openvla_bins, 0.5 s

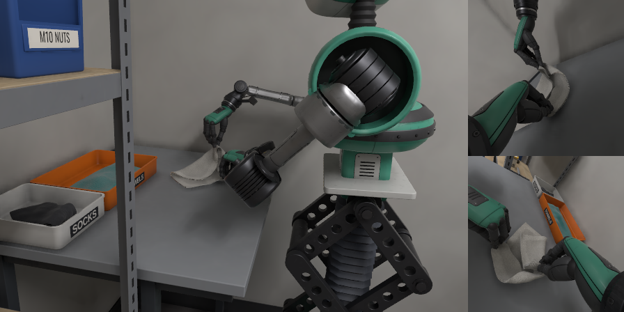R -68 -47 1388, -9 96 26, -79 9 -60, 0, tips 21 42 125, 22 55 127, 6 48 125, -12 47 122, -28 49 110. L -12 66 1301, -36 73 57, 57 66 -49, 0, tips 15 -48 124, 23 -51 126, 5 -46 125, -13 -47 122, -28 -49 109. Base. Camera 470, 5 -96 -29

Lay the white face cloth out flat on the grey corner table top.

128 128 128 128 128 128 0 128 128 128 128 128 128 128 128 128 128 128 128 128 128 128 124 93 94 97 135 100 0 127 128 128 128 128 129 128 128 128 128 128 128 128 128 128 128 128 128
